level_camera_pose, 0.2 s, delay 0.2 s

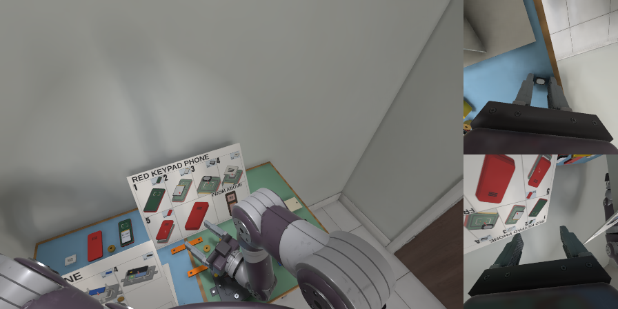R -100 645 316, -81 0 59, -59 -1 -81, 75. L -622 815 196, 0 100 0, -100 0 7, 30. Base. Camera 831, 0 69 72, 100 0 0
R475661329419500559441499419075 L344704299500600500400500507030 B500500500

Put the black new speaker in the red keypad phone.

L345704299500600500400500507026
